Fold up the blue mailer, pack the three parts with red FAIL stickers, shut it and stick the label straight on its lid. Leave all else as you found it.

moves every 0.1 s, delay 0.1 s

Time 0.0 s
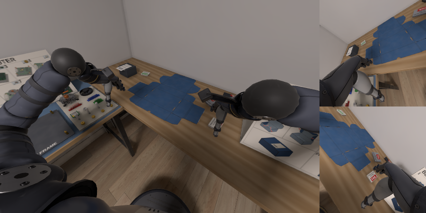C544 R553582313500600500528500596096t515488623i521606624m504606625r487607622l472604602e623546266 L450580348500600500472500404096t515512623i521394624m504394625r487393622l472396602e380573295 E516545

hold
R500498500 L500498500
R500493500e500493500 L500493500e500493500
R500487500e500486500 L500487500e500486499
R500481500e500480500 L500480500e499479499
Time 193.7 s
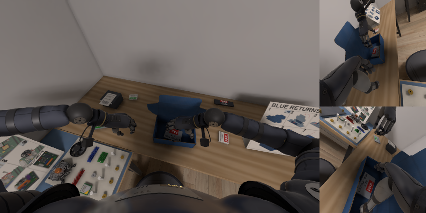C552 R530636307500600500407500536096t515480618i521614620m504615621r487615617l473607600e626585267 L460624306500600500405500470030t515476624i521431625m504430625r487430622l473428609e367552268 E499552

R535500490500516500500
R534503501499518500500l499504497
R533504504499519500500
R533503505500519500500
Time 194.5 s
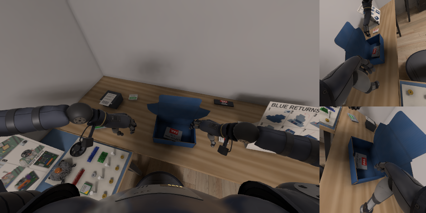C552 R559638307500600500439500579096t516480618i521614620m504615621r487615617l472609599e638564246 L460624306500600500405500470030t515476624i521431625m504430625r487430622l473428609e367552268 E499552

R532504505500519500500
R532504505500519500500
R531504505500519500500
R529505505500519500500
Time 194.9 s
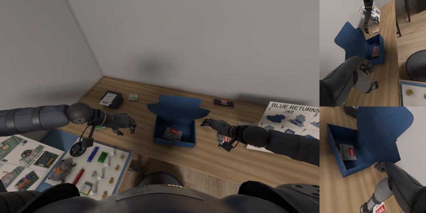C552 R574640309500600500467500594096t516480618i521614620m504615621r487615617l472609599e639555241 L460624306500600500405500470030t515476624i521431625m504430625r487430622l473428609e367552268 E499552

R528506506500519499500
R527506506500519499500
R526505506500520500500
R525506506500520500500
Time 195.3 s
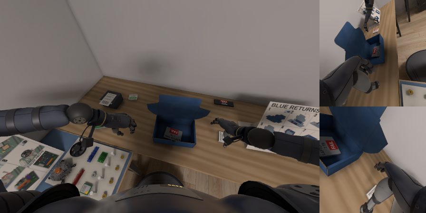C552 R585642311500600500492500600096t516480618i521614620m504615621r487615617l472609599e639553240 L460624306500600500405500470030t515476624i521431625m504430625r487430622l473428609e367552268 E499552

R525506507500519500500
R525506507500519500500
R525506507500519500500
R523505506500517499500
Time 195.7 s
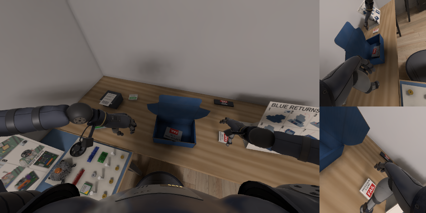C552 R597645314500600500523500597096t515480618i521614620m504615621r487615617l472609599e639553240 L460624306500600500405500470030t515476624i521431625m504430625r487430622l473428609e367552268 E499552

R519504505500514499500
R513503503500510500500
hold
R501500500
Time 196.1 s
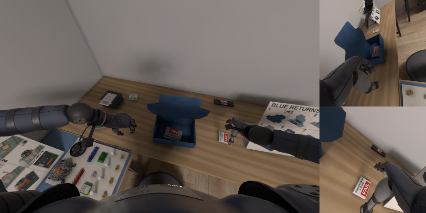C552 R601646315500600500534500594096t515480618i521614620m504615621r487615617l472609599e639555241 L460624306500600500405500470030t515476624i521431625m504430625r487430622l473428609e367552268 E499552

hold
hold
R499508500t500508504i500491504m500490504r500492505l500492505
R498516500t500512506i500488506m500487505r500489505
R497520500i500489505m500488503r500488504
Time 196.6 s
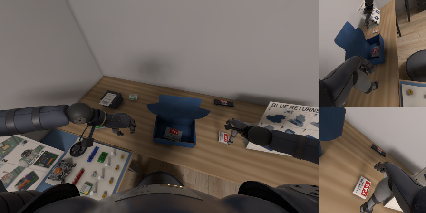C552 R601649316500600500534500594096t515485622i521607623m504607624r487609621l472602604e639557242 L460624306500600500405500470030t515476624i521431625m504430625r487430622l473428609e367552268 E499552

R498519500t500508503i500495502m500497501r500495501l500499501
R499518500t500502501i500497501m500497500r500496500
R499516500t500502500i500499500
R499515500t500504501i500497501
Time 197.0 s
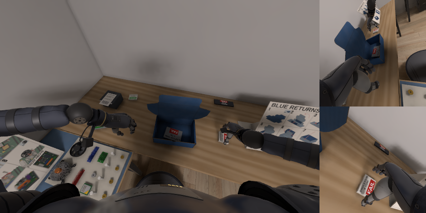C552 R600657316500600500534500594095t515491624i521601626m504601625r487601622l472600604e638563243 L460624306500600500405500470030t515476624i521431625m504430625r487430622l473428609e367552268 E499552

R499514500t500502500i500499500
R500513500t500505501i500498500m500499500
R500512500t500508502i500496501m500497500
R500508500t500498499i500501499m501500500
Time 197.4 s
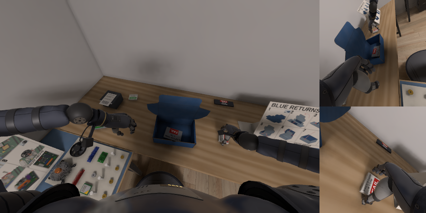C552 R600663316500600500534500594084t515499626i521597626m504599625r487601622l472601604e637568244 L460624306500600500405500470030t515476624i521431625m504430625r487430622l473428609e367552268 E499552

Rm500501500
Ri500503499
hold
Rt500505500i500495500m500496500r500496500l500499501
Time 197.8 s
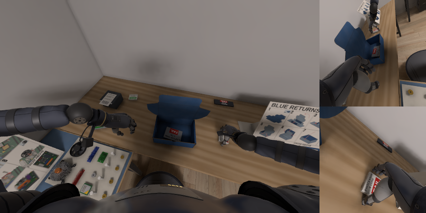C552 R600663316500600500534500594092t515494624i521600625m504600625r487601622l472601604e637568244 L460624306500600500405500470030t515476624i521431625m504430625r487430622l473428609e367552268 E499552

Rt500513500i500487500m500488500r500488500l500492504
Rt500513500m500488500r500488500l500491504
Rt500512500i500489500m500488500r500488500l500489504
Rt500503500i500499500m500499500l500493502
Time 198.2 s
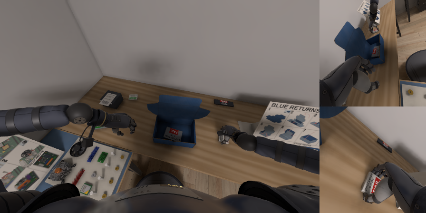C552 R600663316500600500534500594068t515506624i521588625m504588625r487588622l473590609e637568244 L460624306500600500405500470030t515476624i521431625m504430625r487430622l473428609e367552268 E499552

Rt500510500i500495500m500499500l500496500
Rt500519499i500492500m500498499r500499500
Rt500524498i500489500m500496499r500498500
Rl499503498
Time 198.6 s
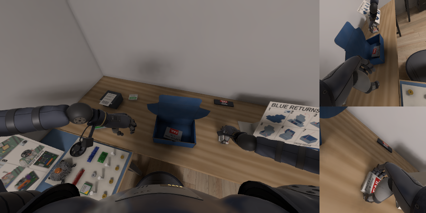C552 R600663316500600500534500594065t516508624i521588625m504588625r487588622l474583611e637568244 L460624306500600500405500470030t515476624i521431625m504430625r487430622l473428609e367552268 E499552

Rt500523498i500486500m500493500l499501498
hold
Rr501497500
hold
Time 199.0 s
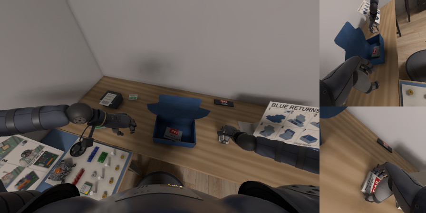C552 R600663316500600500534500594065t516508624i521587626m504588625r487588622l473583609e637568244 L460624306500600500405500470030t515476624i521431625m504430625r487430622l473428609e367552268 E499552

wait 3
R500498500
R498487500
R493476501500502500500
R478472501500505500500
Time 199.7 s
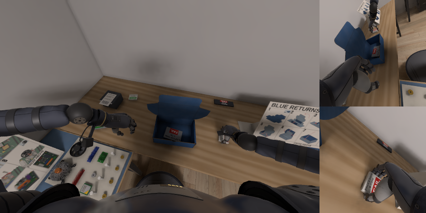C552 R599660316500600500534500594065t515508624i521587626m504588625r488588622l473584609e637566244 L460624306500600500405500470030t515476624i521431625m504430625r487430622l473428609e367552268 E499552

R463474502500508500500
R454476502500509500500e490530519
R452477502500509500500e486536524
R453478499500509500500e482539527
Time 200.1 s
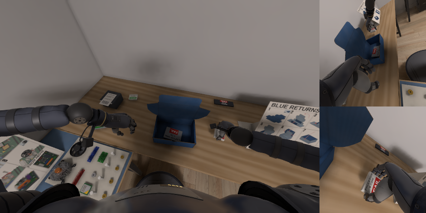C552 R584649317500600500545500589065t515508624i521587626m504588625r488588622l473584609e634576250 L460624306500600500405500470030t515476624i521431625m504430625r487430622l473428609e367552268 E499552

R453479494499508500500
R453479491499506499500
R455480490500505499500
R466486493500503500500
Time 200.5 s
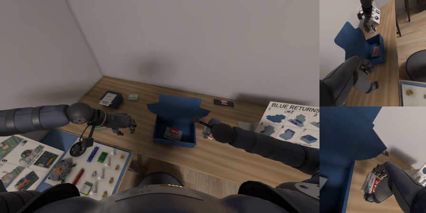C552 R564640314500600500554500584065t515508624i521587626m504588625r488588622l473584609e623594263 L460624306500600500405500470030t515476624i521431625m504430625r487430622l473428609e367552268 E499552

R476492497
R482495498500501500500
R483495498500501500500e483509517
R481495499e489488533
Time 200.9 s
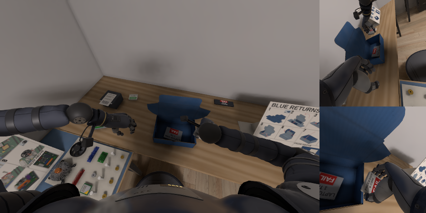C552 R553636313500600500557500582065t515508624i521587626m504588625r488588622l473584609e614601270 L460624306500600500405500470030t515476624i521431625m504430625r487430622l473428609e367552268 E499552

R474498503e486472551
R464501510499499500500e473471559
R455504515499497500500e461480555
R451506517500496500500e455495541
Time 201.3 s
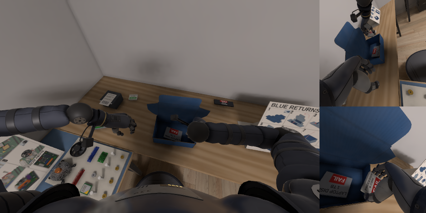C552 R538636316500600500555500583065t515508624i521587626m504588625r488588622l473584609e604591292 L460624306500600500405500470030t515476624i521431625m504430625r487430622l473428609e367552268 E499552

R455506515500496500500e458505526
R463505512499496500500e466507516
R476503509e478504510
R490501504
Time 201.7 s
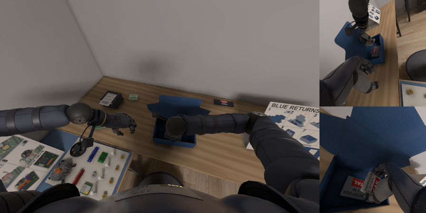C552 R523639321501600499551500586065t515508624i521587626m504588625r488588622l473584609e589593301 L460624306500600500405500470030t515476624i521431625m504430625r487430622l473428609e368553268 E499552

hold
R501499500501500501500
hold
hold
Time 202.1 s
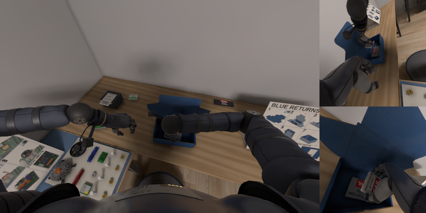C552 R521638322500600500551500586065t515508624i521587626m504588625r488588622l473584609e589593301 L460624306500600500405500470030t515476624i521431625m504430625r487430622l473428609e367552268 E499552

R500512500
R500524500
R500531500
R500532499
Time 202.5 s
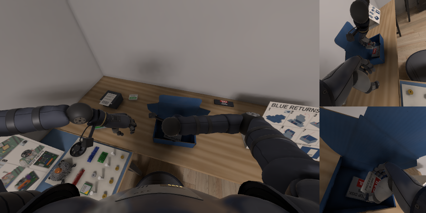C552 R521645322500600500551500586065t515508624i521587626m504588625r488588622l473584609e589596299 L460624306500600500405500470030t515476624i521431625m504430625r487430622l473428609e368552268 E499552

R500527499e499507495
R500521500
R500516501
R500514500
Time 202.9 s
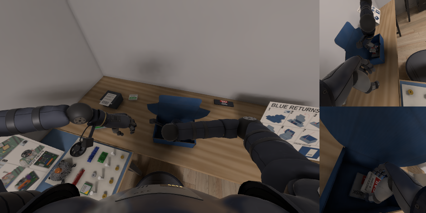C552 R521656322500600500551500586065t515508624i521587626m504588625r488588622l473584609e588599297 L460624306500600500405500470030t515476624i521431625m504430625r487430622l473428609e367552268 E499552

R500508499
hold
hold
Rt501518499i499490500m501495500r500498500
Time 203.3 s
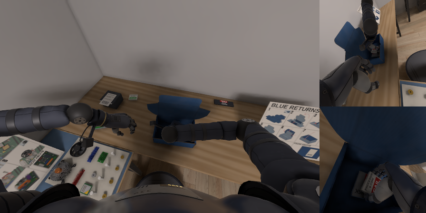C552 R521659322500600500551500586066t516507624i521588626m504588626r488588622l473584609e588600296 L460624306500600500405500470030t515476624i521431625m504430625r487430622l473428609e367552268 E499552

Rt500506500i500497500m500498500r500499500
R501500500t500499500i500501500m500501500r500501500l500501500
Rt500498500i500502500m500502500r500502500l500503500
Rt500497500i500503500m500504500r500504500
Rt500496500i500504500m500504500r500505500l500504500
Rt500492500i500507500m500506500r500507500l500509498
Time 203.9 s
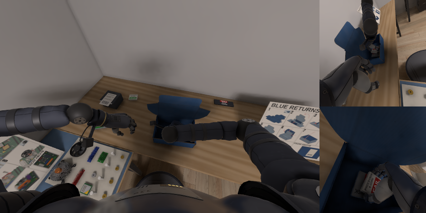C552 R521659322500600500551500586073t516504624i521591626m504591626r488592622l472587609e588600296 L460624306500600500405500470030t515476624i521431625m504430625r487430622l473428609e367552268 E499552

Rt500494500i500505500r500505500
hold
Rl500503499
hold
R500499500
R500496500
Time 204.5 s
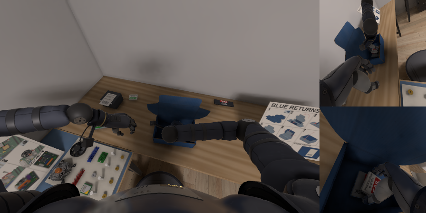C552 R521659322500600500551500586083t515498624i521596626m504596626r488596622l472597606e588600296 L460624306500600500405500470030t515476624i521431625m504430625r487430622l473428609e367552268 E499552

R500484500
R501470500e502489508
R505458498e505484509
R511455495500501500500e510483506
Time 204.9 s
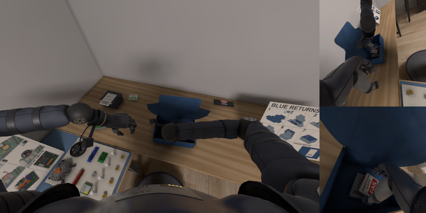C552 R522650322500600500551500586083t516498624i521596626m504596626r488596622l472597606e590596299 L460624306500600500405500470030t515476624i521431625m504430625r487430622l473428609e367552268 E499552

R527465489500503500500e523485496
R541479483499504500500e537487485
R550490482499503500500e546486475
R553496485500502499500e549482469
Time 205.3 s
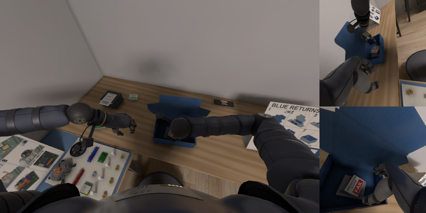C552 R535637316499600500554500584083t516498624i521596626m504596626r488596622l472597606e604589293 L460624306500600500405500470030t515476624i521431625m504430625r487430622l473428609e368552268 E499552

R553503491500500499500e551477463
R553508496500498500500e550472456
R553511498500497500500
R553512500500496500500
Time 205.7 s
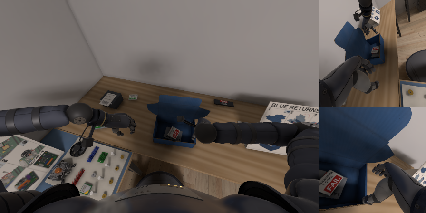C552 R560639313500600500553500585083t516498624i521596626m504596626r488596622l472597606e625579275 L460624306500600500405500470030t515476624i521431625m504430625r487430622l473428609e367552268 E499552

R553512502500495500500
R552511506500495500500
R546509519500494500500
R538506533500492500500
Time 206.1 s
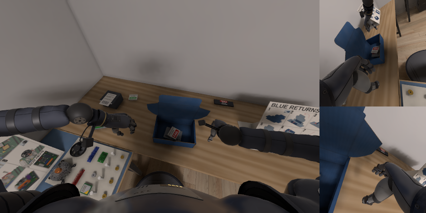C552 R579644315500600500547500588083t516498624i521596626m504596626r488596622l472597606e635566256 L460624306500600500405500470030t515476624i521431625m504430625r487430622l473428609e367552268 E499552

R531504543500491500500
R528503547501491500500
R526503548501491500500
R525502548501492500500e496499516
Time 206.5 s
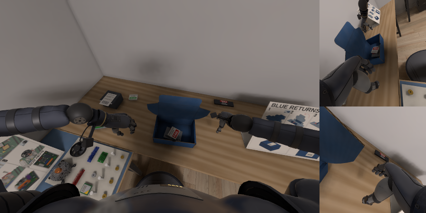C552 R595646336500600500534500594083t516498624i521596626m504596626r488596622l472597606e636565257 L460624306500600500405500470030t515476624i521431625m504430625r487430622l473428609e367552268 E499552

R525503548500493500500e494502520
R525503549500494500500e492505522
R523505548500495500500e490507524
R523505549501497500500e487507529
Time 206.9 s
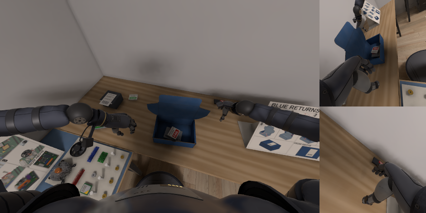C552 R604647354500600499525501597083t516498624i521596626m504596626r488596622l472597606e632566266 L460624306500600500405500470030t515476624i521431625m504430625r487430622l473428609e367552268 E499552

R523506548501498499500
R522505547
R518505540500499500500
R514504531500499500500
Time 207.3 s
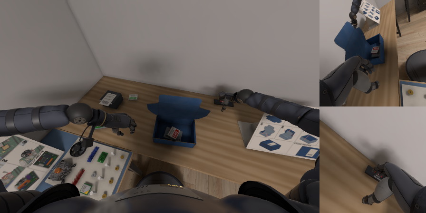C552 R614649374500600500523500597083t516498624i521596626m504596626r488596622l472597606e625569280 L460624306500600500405500470030t515476624i521431625m504430625r487430622l473428609e367552268 E499552

R508502517
hold
R500500500
hold
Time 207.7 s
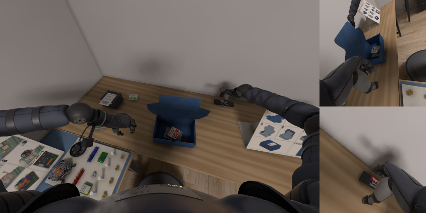C552 R617650380500600500522501598083t516498624i521596626m504596626r488596622l472597606e622571283 L460624306500600500405500470030t515476624i521431625m504430625r487430622l473428609e367552268 E499552

R500501501t499504500i500497500m500496500r500497500l500497501
R503505504t499511500i500490500m500490500r500490500l500491503
R506509508t500506501i500498500m500499500r500495500l500496502
R508510510t500501500i500499500m500498500l500495502
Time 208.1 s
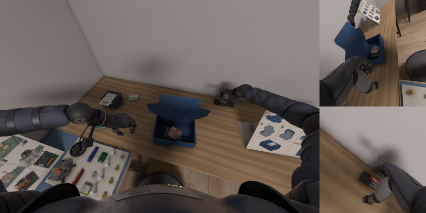C552 R618652382500600500522500598069t515505625i521589626m504589626r488589622l472590609e621572285 L460624306500600500405500470030t515476624i521431625m504430625r487430622l473428609e367552268 E499552

R508510511t500503500i500497500m500496500r500497500
R507511510t500501499i500497499m500495499
R506512508t500502500i500497500m500496500l500499500
R504513506t500502500m500499500
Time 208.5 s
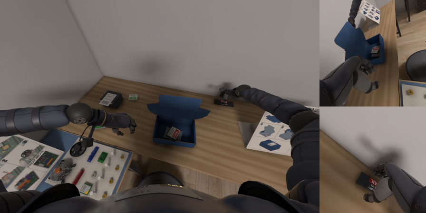C552 R621657386500600499522501598066t515506624i521588625m504586625r488587622l472588610e616576289 L460624306500600500405500470030t515476624i521431625m504430625r487430622l473428609e367552268 E499552

R502513504t500511500i500494500m500496500
R501514502t500502500i500499500m500499500
R501512501t501510500i500494500m500497500
R500508501t500496500i500501500m500502500
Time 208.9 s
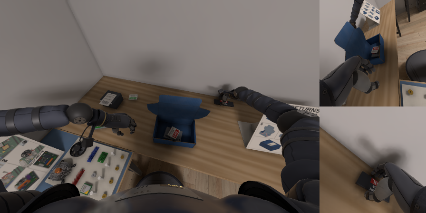C552 R622662387500600500522500598057t515512625i521585626m504583625r488586622l472588609e612580292 L460624306500600500405500470030t515476624i521431625m504430625r487430622l473428609e367552268 E499552

Rm500503500
hold
Rm500504500
Rt500503500i500496500m500496500r500496500l500496500
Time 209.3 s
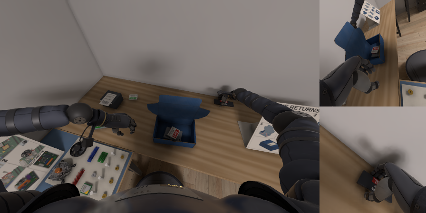C552 R622663387500600500522500598060t515509625i521585625m504584626r488586622l472588609e611580292 L460624306500600500405500470030t515476624i521431625m504430625r487430622l473428609e367552268 E499552

R500500500t500511500i500488500m500488500r500488500l500488500
Rm500488500r500488500
Rt500510500i500488500m500489500r500488500l500490500
Rt500500499i500499500m500499500
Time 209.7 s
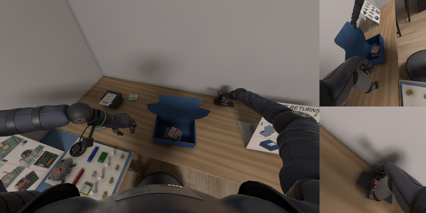C552 R622663387500600500522500598045t515515625i521575626m504575626r488575622l472576609e611580292 L460624306500600500405500470030t515476624i521431625m504430625r487430622l473428609e367552268 E499552

Rt501510498i500497499m500498499r500499499l500496500
Rt501520496i500494498m500497498r500498499
Rt501526495i499490498m500495498
R499498499t500523495i499489498r500498500
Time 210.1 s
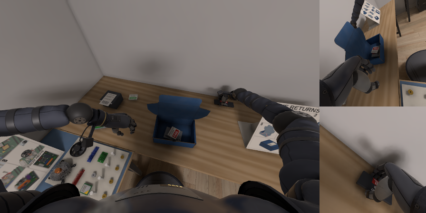C552 R622664387500600500522500598043t516517624i521575625m504575625r487574622l472572609e611580292 L460624306500600500405500470030t515476624i521431625m504430625r487430622l473428609e367552268 E499552

R497489495t500524495i500486498m500492498l500498500
R494481489r501497499e520481487
R486479475
R477482463
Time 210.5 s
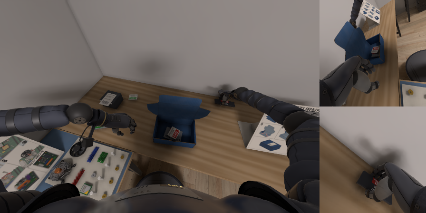C552 R619657382500600500522500598043t516517624i521574626m504575625r488574622l472570609e619574286 L460624305500600500405500470030t515476624i521431625m504430625r487430622l473428609e367552267 E499552

R473483456500501500500
R473483453500502500500
R477484451500505501500
R481484450499507501500
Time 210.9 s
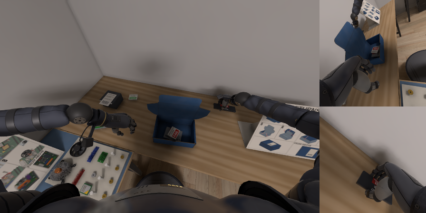C552 R608650363500600501526499597043t516517624i522574626m504575625r488574621l472570609e630568271 L460624306500600500405500470030t515476624i521431625m504430625r487430622l473428609e367552268 E499552

R484484449499509500500
R485484448499511500500
R485484448499511500500
R483484449499511500500
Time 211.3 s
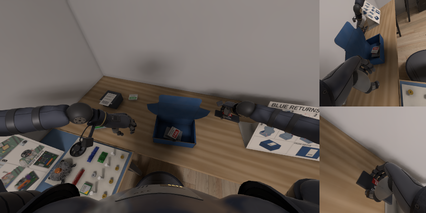C552 R601643341500600501540499592043t516517624i522574626m504575625r488574621l472570609e636563257 L460624306500600500405500470030t515476624i521431625m504430625r487430622l473428609e367552268 E499552

R475487454499510500500
R465491459499509501500t499524495i499487497r500498500
R457494467499508500500e496507515
R452497473499506500500
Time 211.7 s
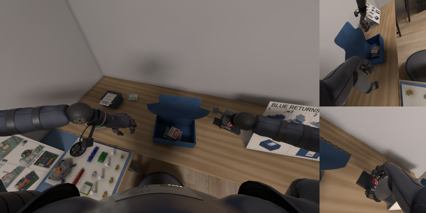C552 R587639323500600501552499585043t515517624i521574626m504575625r488575622l472570609e636563256 L460624306500600500405500470030t515476624i521431625m504430625r487430622l473428609e367552268 E499552

R448498478499505500500
R447499478499505500500
R446498485e472531546
R445498492499499500500e465529548
